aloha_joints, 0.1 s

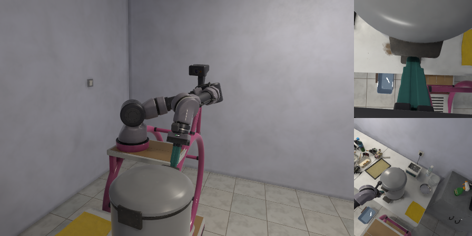R joints 58 -76 81 131 56 75 151, 517 250 335, 41 -2 -91, -5 -100 0, 0. Camera 1204 494 722, -92 -31 -25, -34 94 4
[1.012, -1.324, 1.409, 2.289, 0.971, 1.312, 2.632, 0.00]

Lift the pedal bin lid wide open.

[1.038, -1.287, 1.477, 2.286, 1.019, 1.222, 2.658, 0.00]
